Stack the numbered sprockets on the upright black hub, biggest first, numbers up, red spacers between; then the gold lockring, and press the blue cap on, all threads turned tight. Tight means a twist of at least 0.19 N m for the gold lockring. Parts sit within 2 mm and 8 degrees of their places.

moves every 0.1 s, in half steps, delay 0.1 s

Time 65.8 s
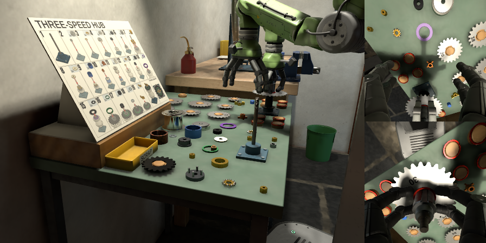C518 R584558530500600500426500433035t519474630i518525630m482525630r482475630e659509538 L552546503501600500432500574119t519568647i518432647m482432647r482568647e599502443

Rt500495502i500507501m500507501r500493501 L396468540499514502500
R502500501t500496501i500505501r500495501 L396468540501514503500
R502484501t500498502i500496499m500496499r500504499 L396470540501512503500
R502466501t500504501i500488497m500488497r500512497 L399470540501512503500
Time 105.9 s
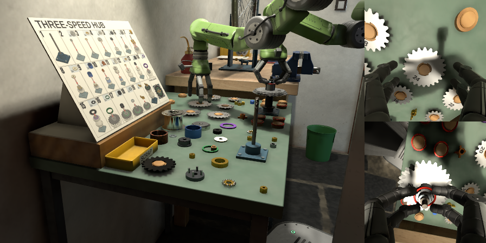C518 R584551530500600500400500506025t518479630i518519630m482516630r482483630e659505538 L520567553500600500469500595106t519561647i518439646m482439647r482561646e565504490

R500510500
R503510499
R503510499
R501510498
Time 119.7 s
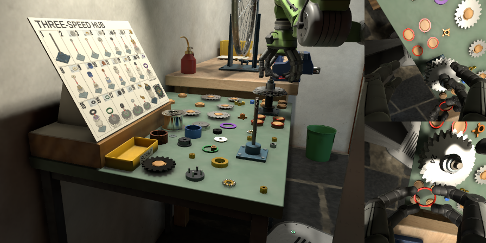C518 R596545542500600501400500505024t518480631i518519631m482517631r482482631e669503535 L585541508500600501430500571096t519556647i518444647m482444647r482556647e583499434

R448480443e444488509 L500572426498446499500
R462504459 L501556443500458500500
R481520478 L501538461500472500500
R493528493 L503518481500486500500
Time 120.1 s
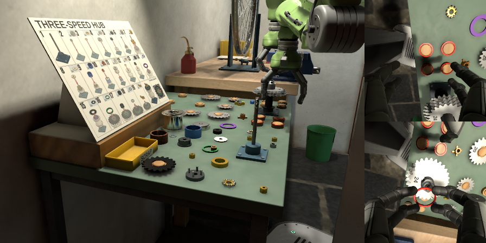C518 R585541531501600501400501505024t518480631i518519631m482517631r482482631e658501538 L584555493500600500408500540096t519556647i518444647m482444647r482556647e582500417

R500528500
R501518503
hold
hold
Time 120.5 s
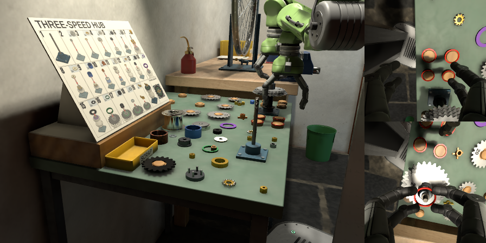C518 R584546530500600500400500505024t518480631i518519631m482517631r482482631e657504538 L585557491500600501406500534096t519556647i518444647m482444647r482556647e582499414

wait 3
R502500501
L501502503
hold
R502500501 L500500500
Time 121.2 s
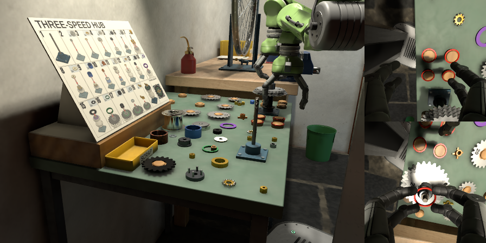C518 R584546530500600500400500505024t518480631i518519631m482517631r482482631e658504538 L585558491500600500406500534096t519556647i518444647m482444647r482556647e582499414

hold
hold
Lt500503500i500498500m500498500r500502500
Lt500509501i500492501m500492501r500508501
Lt500514500i500486500m500486500r500514500
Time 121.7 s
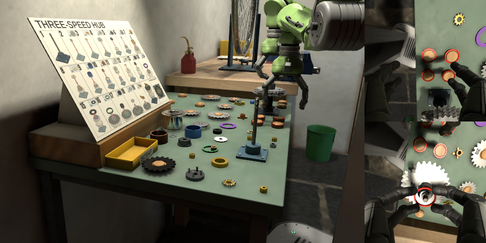C518 R584546530500600500400500505024t518480631i518519631m482517631r482482631e658504538 L585558491500600500406500534097t519556647i518443647m482444647r482556647e582499414

Lt500513500i500485500m500485500r500515500
Li500490499m500490499r500510499
Lt500505499
hold
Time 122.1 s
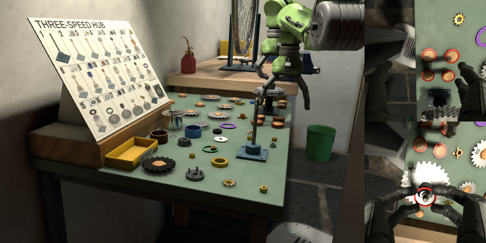C518 R584546530500600500400500505024t518480631i518519631m482517631r482482631e658504538 L585558491500600500406500534126t519572647i518427647m482427647r482573647e582499414

Lr500501500
Lt500495500i500503500m500503500r500497500
R500504500 Lt500488500i500508500m500509500r500491500
R499508502 Lt500487500i500512500m500512500r500488500
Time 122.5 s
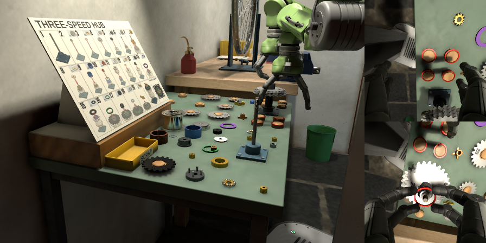C518 R584546530500600500400500505024t518480631i518519631m482517631r482482631e658504538 L585558491500600500406500534126t519573646i518427647m482427647r482573647e582499414

R501512503 Lt500490500i500511500m500511500r500489500
R502510501e504498500 Lt500493500i500511499m500511499r500489499
R500510500 Li500511500m500511500r500489500
R500510500 Lt500496500i500511500m500512500r500488500
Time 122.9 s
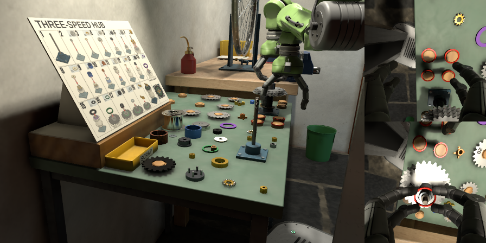C518 R584548530500600500400500505024t518480631i518519631m482517631r482482631e658505538 L584558491500600500406500534102t519559647i518441647m482441647r482559647e582499414

R502512501 Lt500495500i500512500m500513499r500488499
R502510501 Lt500493500i500511496m500512495r500488495
R502510501 Lt500492500i500511492m500512490r500488490
R502512501 Lt500491499i500512485m500513485r500487485
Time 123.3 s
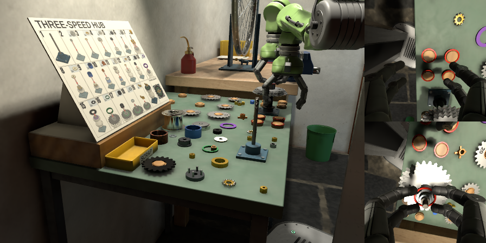C518 R584550530500600500400500505024t518480631i518519630m482517631r482482631e658505538 L585558491500600500406500534082t519552647i518455646m482456645r482544645e582499414

R502512501 Lt500491496i500512487m500511488r500489488
R502510501 Lt500491492i500504493m500503493r500496493
R502510501 Lt500491489i500504497m500502498r500497498
R502510501 Lt500488488m500501500
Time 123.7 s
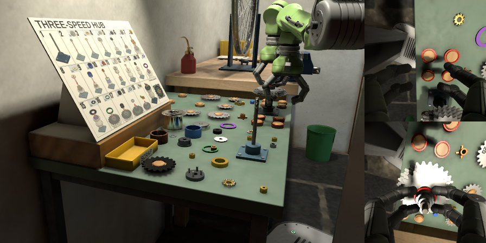C518 R584553530500600500400500505024t518480631i518519630m482517631r482482631e659506538 L584558491500600500406500534056t519541643i518469632m482470631r482530631e582499414

R502510501 Lt500492498i500503499m500506499r500495499
R502510501 Lt500502502m500501500r500499500
Lt500502499
R502502501 Lt500499495
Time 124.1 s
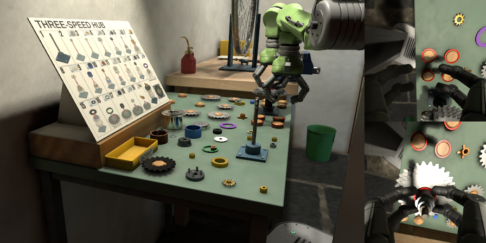C518 R584555530500600500400500505024t518480631i518519630m482517631r482482631e659507538 L584558491500600500406500534044t519531636i518471631m482473630r482527630e582499414

Rt500503498i500495499r500507497 Lt500495494
Lt500498499i500504499m500504499r500496499
Ri500496499m500495497r500505498 Lt500500499i500499500m500499500r500501500
R502502501t500501500i500498500m500498499r500502500 Lt500499500i500499500m500499500r500501500
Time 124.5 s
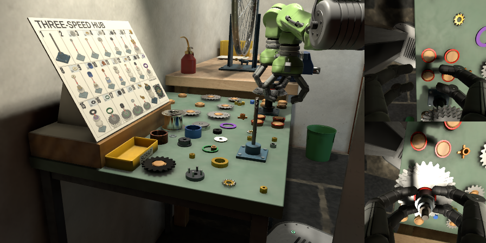C518 R584555530500600500400500505024t518480631i518519631m482518631r482482631e659507538 L584558491500600500406500534042t519530631i518472631m482472630r482528630e582499414

Rt500499500i500501500m500501500r500499500
Rt500498500r500498500
Rt500497500i500502500m500502500r500497500
Rt500496500i500503500m500503500r500497500
R500500500t500493500i500507500m500508500r500492500
